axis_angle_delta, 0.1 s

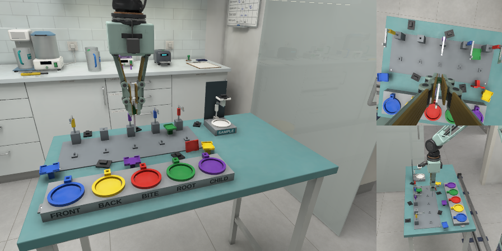R 552 -440 162, 3 2 -100, 0 -100 -2, 11. Base. Camera -153 -353 411, 85 -33 -41, -35 -94 2

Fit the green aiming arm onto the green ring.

position: -4.4 -3.3 -0.9; rotation: -0.57 0.82 -0.04 1.2; gripper: 0.8
base: 0.0 0.0 0.0
